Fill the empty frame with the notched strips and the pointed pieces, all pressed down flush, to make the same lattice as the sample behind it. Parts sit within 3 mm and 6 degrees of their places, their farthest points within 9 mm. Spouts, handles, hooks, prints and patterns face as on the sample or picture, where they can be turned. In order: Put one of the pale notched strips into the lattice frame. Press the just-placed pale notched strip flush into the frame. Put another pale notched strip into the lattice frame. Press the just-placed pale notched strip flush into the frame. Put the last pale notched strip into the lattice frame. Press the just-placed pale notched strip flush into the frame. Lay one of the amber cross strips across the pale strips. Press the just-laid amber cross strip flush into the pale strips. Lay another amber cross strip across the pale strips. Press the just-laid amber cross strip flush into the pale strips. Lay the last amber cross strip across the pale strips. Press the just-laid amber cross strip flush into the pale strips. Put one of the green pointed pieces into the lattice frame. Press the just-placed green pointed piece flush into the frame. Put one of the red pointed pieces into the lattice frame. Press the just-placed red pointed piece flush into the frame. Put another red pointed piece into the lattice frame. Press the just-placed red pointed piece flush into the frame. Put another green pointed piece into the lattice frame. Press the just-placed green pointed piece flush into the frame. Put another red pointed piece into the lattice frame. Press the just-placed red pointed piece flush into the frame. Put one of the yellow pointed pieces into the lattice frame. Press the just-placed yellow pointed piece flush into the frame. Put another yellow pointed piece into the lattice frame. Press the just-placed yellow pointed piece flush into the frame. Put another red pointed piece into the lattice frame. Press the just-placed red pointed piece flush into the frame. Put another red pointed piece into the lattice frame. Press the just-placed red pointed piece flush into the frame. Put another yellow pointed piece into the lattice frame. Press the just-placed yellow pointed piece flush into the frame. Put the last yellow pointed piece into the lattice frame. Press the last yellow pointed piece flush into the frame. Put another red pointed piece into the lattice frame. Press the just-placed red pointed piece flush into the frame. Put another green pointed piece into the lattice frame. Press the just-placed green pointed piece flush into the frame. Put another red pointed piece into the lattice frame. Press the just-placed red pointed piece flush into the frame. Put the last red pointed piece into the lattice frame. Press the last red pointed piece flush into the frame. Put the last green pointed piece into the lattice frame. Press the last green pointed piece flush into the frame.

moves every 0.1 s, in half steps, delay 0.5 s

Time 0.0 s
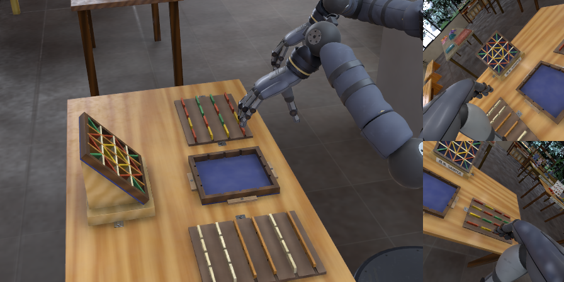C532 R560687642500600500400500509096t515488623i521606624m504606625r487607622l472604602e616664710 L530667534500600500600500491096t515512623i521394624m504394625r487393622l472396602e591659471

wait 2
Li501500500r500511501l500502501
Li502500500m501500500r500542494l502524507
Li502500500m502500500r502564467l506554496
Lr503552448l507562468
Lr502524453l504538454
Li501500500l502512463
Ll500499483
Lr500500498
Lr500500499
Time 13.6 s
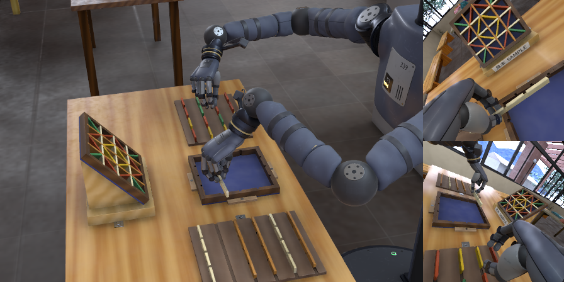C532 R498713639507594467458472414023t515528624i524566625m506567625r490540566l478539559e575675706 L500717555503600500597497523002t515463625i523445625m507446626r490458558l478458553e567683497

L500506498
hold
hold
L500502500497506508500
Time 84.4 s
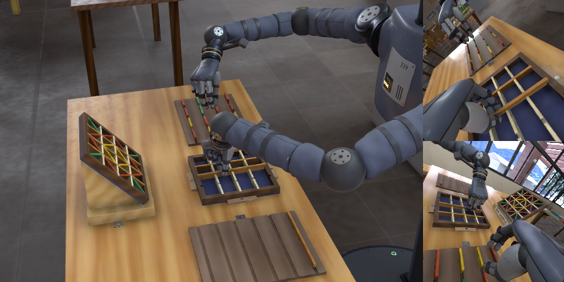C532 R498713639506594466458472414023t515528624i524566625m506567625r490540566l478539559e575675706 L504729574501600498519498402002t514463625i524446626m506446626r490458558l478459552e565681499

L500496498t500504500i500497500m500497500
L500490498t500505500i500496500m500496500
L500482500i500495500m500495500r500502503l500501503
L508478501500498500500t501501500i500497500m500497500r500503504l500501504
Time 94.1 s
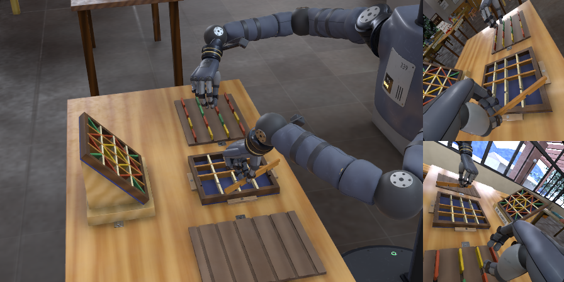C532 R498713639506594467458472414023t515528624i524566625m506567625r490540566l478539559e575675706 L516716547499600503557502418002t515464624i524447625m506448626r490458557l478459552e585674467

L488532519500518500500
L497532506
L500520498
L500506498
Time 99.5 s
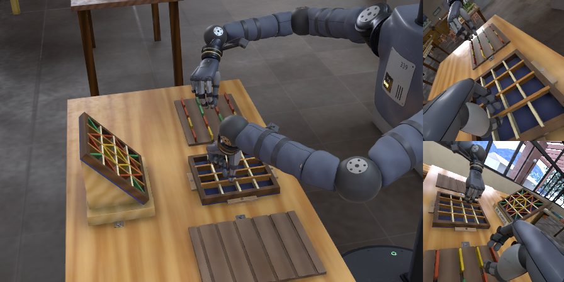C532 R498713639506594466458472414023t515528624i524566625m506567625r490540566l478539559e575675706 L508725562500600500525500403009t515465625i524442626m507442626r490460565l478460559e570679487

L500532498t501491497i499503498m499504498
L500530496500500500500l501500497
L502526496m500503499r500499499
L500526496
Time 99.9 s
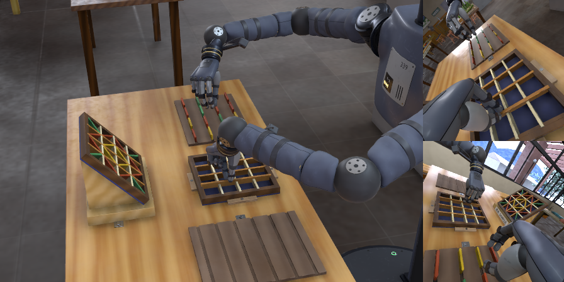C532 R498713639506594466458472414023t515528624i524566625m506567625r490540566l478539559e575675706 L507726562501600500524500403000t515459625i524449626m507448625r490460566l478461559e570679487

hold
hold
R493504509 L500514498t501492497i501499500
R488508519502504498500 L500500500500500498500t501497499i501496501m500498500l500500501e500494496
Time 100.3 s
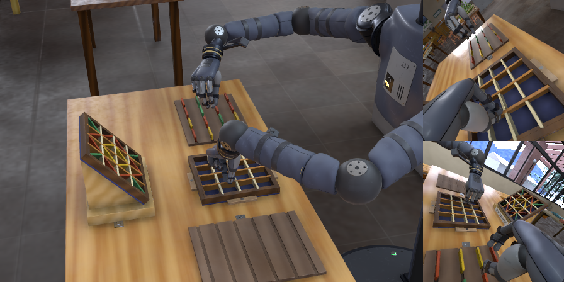C532 R498712639506594466458472414023t515528624i524566625m506567625r490540566l478539559e575675706 L508728563499600501524501403000t514459624i523452625m506450624r490460563l479461557e571681488

R488508523506516499500 L500486500502498500500t501507500i501489501m500490500r500500502l500500502e501490492
R492506523508524499500 L500468496504496500500t501513500i501485501m500485501e503488488
R494504524510528497500 L506444480508488499500t500513500i500490499m500487501r500500502l500500502e513482471
R494506524510532497500 L511436461514478499500t500509500i500490499r500500502l500500502e529480446
R492506523510532497500 L518456431516474497500r500501501
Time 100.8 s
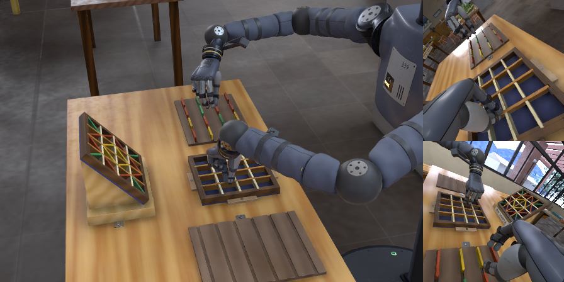C532 R498713640506594466458472414023t515528624i524566625m506567625r490540566l478539559e575675706 L507728563500600500524500403000t514459624i523452625m506449625r490459563l479461556e571681488

R492506523512532497500 L526478406518472498500
R490506523512532497500 L529492396518472498500
R492506523512532497500 L529496396518472498500
R492508525512532495500 L527496398516472497500e588496435
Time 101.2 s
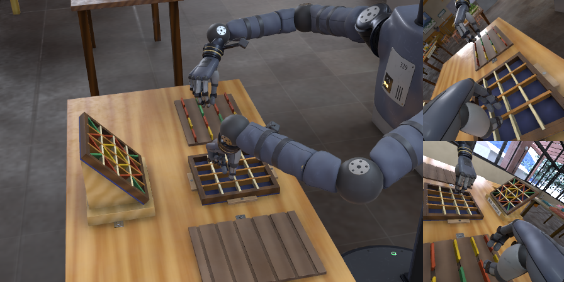C532 R495715645503596471444478420023t515528624i524566625m506567625r490540566l478539559e578672709 L508721561500600504529503404016t515469624i524440626m506436626r490459565l479461558e572678484

R490508527510532495500 L529496398516472497500
R490508525510532497500 L529496402516474497500
R492510523512534497500 L526498410516476497500
R492510523512534497500 L518498431510484497500
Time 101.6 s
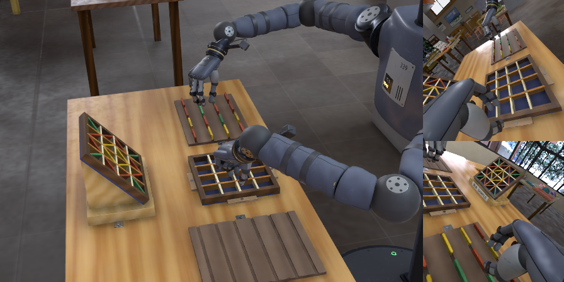C532 R493716651500598479426486435023t515528624i524566625m506567625r490540566l478539559e581669711 L513715543499599517548515414024t515473624i524434625m506434626r490460566l479461560e587678467

R490512523510532497500 L512498457504492498500
R490514521510530497500e488496495 L506500480
R490516517510528497500e490502495
R495520510506518499500e492506495
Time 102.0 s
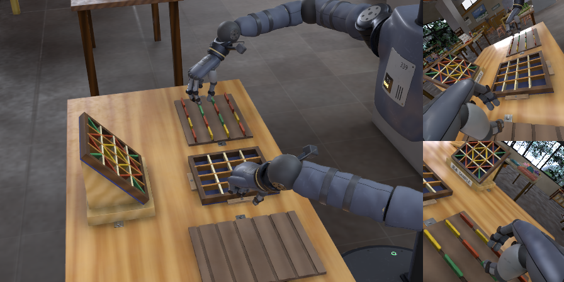C532 R491718658499599489410494457023t515528624i524566625m506567625r490540566l478539559e583667712 L520713519495595530567526430024t515473624i524434625m506434626r490460566l479461560e611677453

R500524502504508498500
R500514500
R500506500500500500500
hold
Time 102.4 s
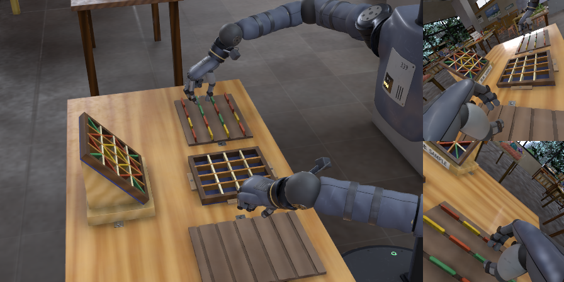C532 R489721662499600497403499477023t515528624i524566625m506567625r490540566l478539559e581667711 L522713511494594534571528436024t515473624i524434625m506434626r490460566l479461560e615677451

hold
R504514500t500504500i500497500m500496500
R504528500500502500500t500505500
R504528500t500505500i500497500m500495500
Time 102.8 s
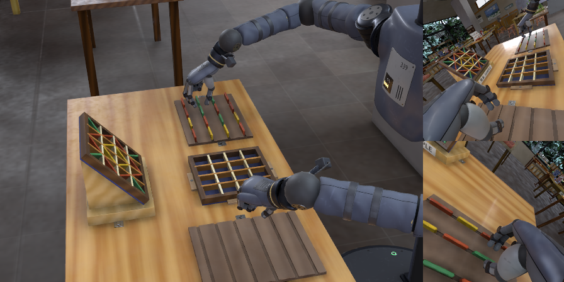C532 R488725664500600500401500486023t515528624i524566625m506567625r490540566l478539559e580668710 L522713511494594533571527435024t515473624i524434625m506434626r490460566l479461560e615677451

R502522500t500504500i500496500m500495500
R500512500t500504500m500495500
Rt500504500i500496500m500495500
Rt500504500i500496500m500495500
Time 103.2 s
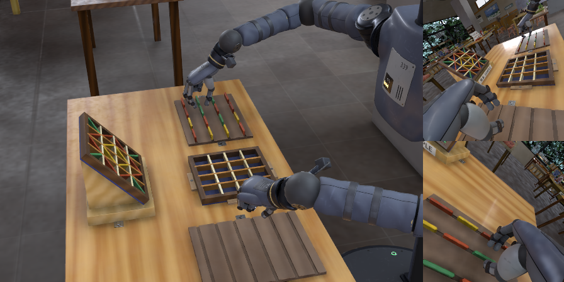C532 R488726664500600500401500486022t515528624i524566625m506566625r490540566l478539559e580668711 L522713510494594533571527435024t515473624i524434625m506434626r490460566l479461560e615677451

Rt500504500i500496500m500495500
Rt500505500i500496500m500495500
R500502500t500501500i500496501m500500499
Ri500496500
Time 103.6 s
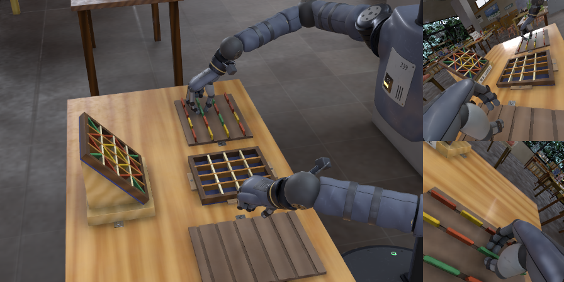C532 R489731664500600500401500486010t515534624i524560625m506559625r490540566l478539559e580670710 L522713511494594533571528435024t515473624i524434625m506434626r490460566l479461560e615677451

Rt500500499i500495500
Rt501510497i499497498m500494498r500500499
R500504500t502517495i498495497m500492497r500500497l500500497
Rt502521493i498493496m500491497l501500497
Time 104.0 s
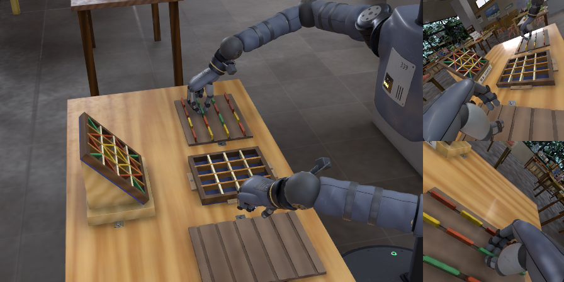C532 R489731664500600500401500486004t515537625i524556625m506555626r490540566l478539559e580670710 L522713511494594533571528435024t515473624i524434625m506434626r490460566l479461560e615677451

R500504500m499491496r500500497
Ri498491497r500500497l501501498
Rl501501498
Rr500500497l500500498
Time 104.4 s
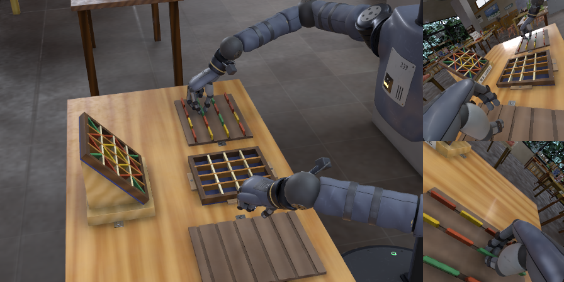C532 R489731664500600500401500486003t515536625i524554626m506555625r490540566l478539559e580670710 L522713511494594533571527435024t515473624i524434625m506434626r490460566l479461560e615677451

R500502500r500500497l500500498
R500488500
R500470496500502500500m500490495r500501497l500501498
R502452476500508500500
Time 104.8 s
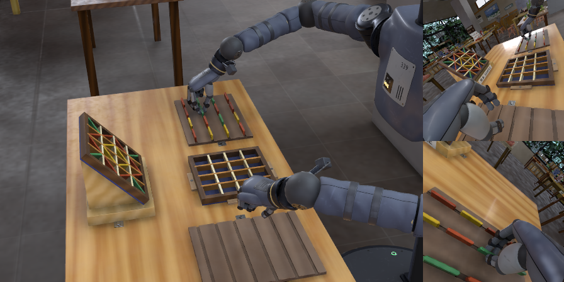C532 R489731664500600500401500486001t515539625i524554625m506555625r490540562l479540556e580670710 L522713511494594533571528435024t515473624i524434625m506434626r490460566l479461560e615677451

R504448450500514500500
R503466420500518500500t502518493r500501499l500501498
R502488402500520500500
R505498396500520498500
R507500396500520498500r499501499
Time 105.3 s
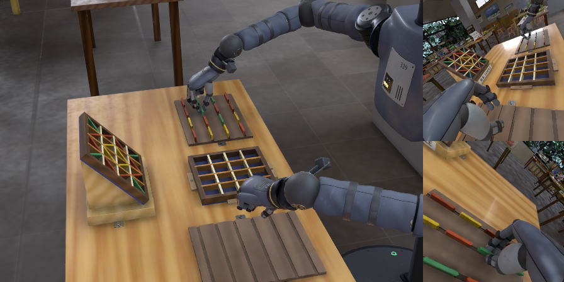C532 R489726663500600500401500488001t515539625i523554626m506555625r490541558l478541553e579669710 L522713511494594533571527435024t515473624i524434625m506434626r490460566l479461560e615677451

R507500396500520500500e434526432
R505500394500520500500e434522424
R505498394500520500500
R505500396500520498500
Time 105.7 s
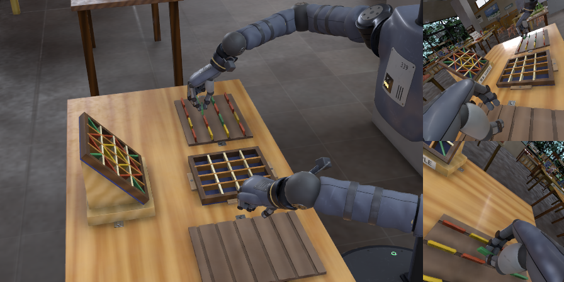C532 R490720644500600500400500502001t515539625i523554626m507555625r490542557l478542551e568674702 L522713511494594533571527435024t515473624i524434625m506434626r490460566l479461560e615677451

R507502398500520498500
R507500396500522500500
R505498396500522500500e457504392
R505498396500520500500
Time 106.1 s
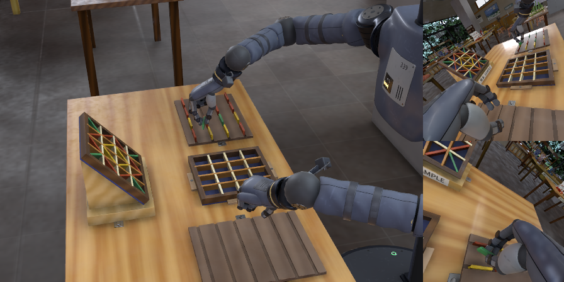C532 R491720621501600499402501517001t515539625i523554626m507555625r489542556l478542551e554680685 L522713511494594533571527435024t515473624i524434625m506434626r490460566l479461560e615676451

R507498396500520500500
R507500396500520500500
R507500396500520500500e488484387
R507502396500520500500e489458391
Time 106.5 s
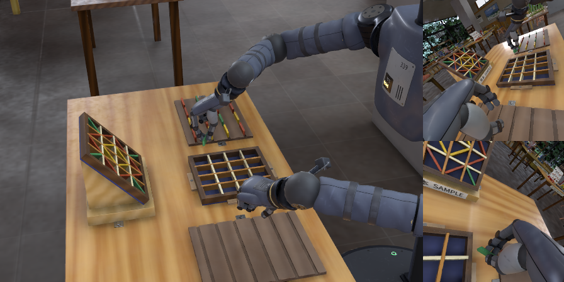C532 R492720598501600499406502533001t515539625i523554626m507555625r489542556l478542551e543684662 L522713511494594533571527435024t515473624i524434625m506434626r490460566l479461560e615677451

R504504402500520500500e499458394
R503508414498518500500e511476401
R505520446498510500500t502517494m498489495e513496437
R502528480e506502474
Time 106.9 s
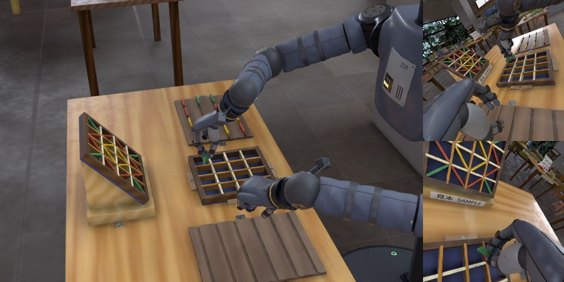C532 R493720578502600499411502546001t515539625i523554626m507555625r489542556l478542551e540684643 L522713511494594533571527435024t515473624i524434625m506434626r490460566l479461560e615677451

R498520498
hold
hold
hold
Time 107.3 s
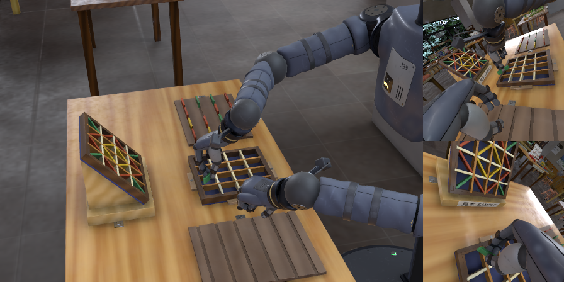C532 R495722554502600499420502560001t515539625i523554626m507555625r489542556l478542551e541677616 L522713510494594533571527435024t515473624i524434625m506434626r490460566l479461560e615676451

R504502500508488497500e496486498
R506502501514478495500e494476497
R502504500510484497500e495478494
R500510500
